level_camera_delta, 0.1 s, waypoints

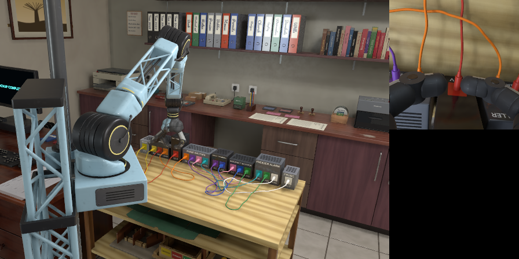R -99 656 1691, 0 100 4, -92 -1 39, 15, tips 0 -20 158, 30 124 157, 0 17 160, -30 119 162. Base. Camera 1565, 1 31 95, 100 -4 0

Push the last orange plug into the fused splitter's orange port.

R605509451500500500501t500500499i500500500m500500500r500506494 B500500500
